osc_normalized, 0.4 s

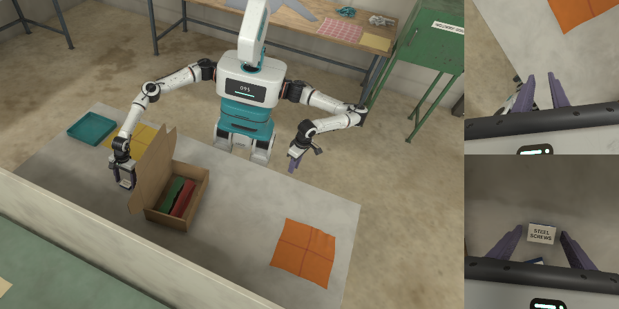R 614 -457 26, 14 -2 -99, -12 -99 0, 86. L 388 323 227, 0 0 -100, 91 -42 0, 30. Base. Camera 1344 238 1327, -64 -14 -75, -30 95 7

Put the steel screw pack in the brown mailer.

[0.000, -0.001, -0.035, 0.000, 0.000, 0.000, -0.34, 0.000, 0.000, 0.000, 0.000, 0.000, 0.000, 0.53, 0.000, 0.000, 0.000]
